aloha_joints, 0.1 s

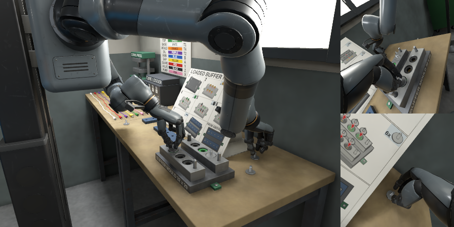R joints 68 63 -111 102 4 -31 108, 582 -176 36, 8 5 -100, 98 18 8, 15, tips 17 32 123, 25 64 124, 6 63 124, -13 40 66. L joints 22 29 -86 125 -16 -77 69, 308 -98 76, 7 -9 -99, -86 50 -11, 0, tips 16 -38 122, 24 -56 125, 6 -49 122, -13 -42 57. Torso joints 711. Base. Camera 56 -765 409, 33 89 -30, 94 -35 -3
[0.383, 0.498, -1.503, 2.188, -0.274, -1.339, 1.199, 0.00, 0.016, -0.038, 0.122, 0.024, -0.056, 0.125, 0.006, -0.049, 0.122, -0.013, -0.042, 0.057, 1.184, 1.108, -1.939, 1.780, 0.072, -0.550, 1.890, 0.16, 0.017, 0.032, 0.123, 0.025, 0.064, 0.124, 0.006, 0.063, 0.124, -0.013, 0.040, 0.066, 0.711, 0.000, 0.000, 0.000]

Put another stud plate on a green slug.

[0.383, 0.497, -1.503, 2.189, -0.275, -1.339, 1.199, 0.00, 0.018, -0.045, 0.120, 0.023, -0.049, 0.123, 0.006, -0.048, 0.122, -0.013, -0.041, 0.057, 1.169, 1.096, -1.931, 1.760, 0.061, -0.545, 1.895, 0.18, 0.017, 0.030, 0.123, 0.025, 0.064, 0.124, 0.006, 0.064, 0.125, -0.013, 0.040, 0.067, 0.711, 0.000, 0.000, 0.000]
